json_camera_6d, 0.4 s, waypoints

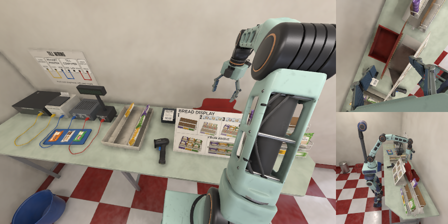R 323 -105 663, 0 69 73, 58 59 -56, 109. Base. Camera 726, 0 -72 -70
{"arm": {"position": [0.323, -0.105, 0.663], "rotation": [0.811, -0.426, 0.400, 0.584, 0.589, -0.558], "gripper": 0.109}, "base": [0.000, 0.000, 0.000]}

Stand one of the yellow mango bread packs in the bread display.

{"arm": {"position": [0.324, -0.105, 0.663], "rotation": [0.811, -0.426, 0.400, 0.584, 0.589, -0.559], "gripper": 0.109}, "base": [0.001, 0.070, 0.001]}
